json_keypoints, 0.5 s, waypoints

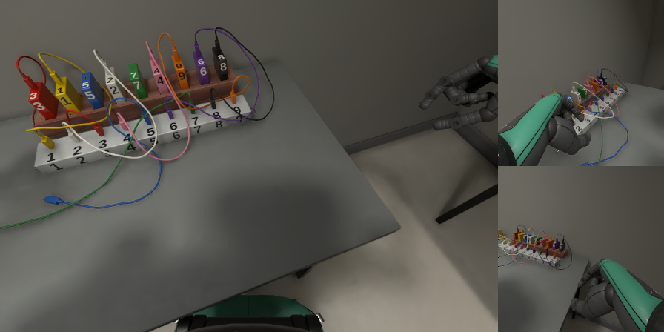R 423 -301 189, 2 57 -82, 90 34 26, 13, tips 15 27 125, 15 67 126, 6 44 74, -10 40 66, -22 39 59. L 342 398 194, 16 -55 -82, -96 11 -26, 13, tips 15 -28 124, 15 -67 125, 6 -44 74, -10 -40 66, -21 -39 59. Base. Head 0 48. Camera 141 -1 461, 55 0 -83, 0 -100 0
{"right": {"points": [420.3, -370.2, 287.6, 408.4, -306.8, 185.0, 437.9, -295.8, 193.6], "thumb": [14.9, 27.5, 124.7], "index": [15.4, 66.8, 125.6], "middle": [6.4, 43.6, 74.2], "ring": [-9.6, 40.0, 65.6], "little": [-21.5, 39.2, 59.1]}, "left": {"points": [322.9, 463.7, 291.8, 326.9, 399.4, 189.3, 358.0, 395.8, 197.9], "thumb": [14.8, -27.5, 124.4], "index": [15.3, -66.6, 125.1], "middle": [6.4, -43.5, 74.1], "ring": [-9.8, -40.4, 65.8], "little": [-21.0, -39.4, 59.2]}, "base": [0.0, 0.0, 0.000], "head": [-0.001, 0.836]}

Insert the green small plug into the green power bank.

{"right": {"points": [420.4, -369.3, 287.8, 408.8, -305.9, 185.4, 437.7, -295.1, 193.8], "thumb": [14.8, 27.6, 124.7], "index": [15.2, 66.5, 125.6], "middle": [6.3, 43.8, 74.3], "ring": [-9.7, 39.9, 64.7], "little": [-21.2, 39.3, 58.5]}, "left": {"points": [323.0, 464.6, 291.4, 326.9, 400.2, 188.9, 358.0, 396.6, 197.5], "thumb": [14.9, -27.6, 124.4], "index": [15.1, -66.3, 125.0], "middle": [6.4, -43.6, 74.3], "ring": [-9.8, -40.3, 64.9], "little": [-21.4, -39.3, 58.6]}, "base": [-17.4, 65.6, 0.149], "head": [-0.003, 0.833]}
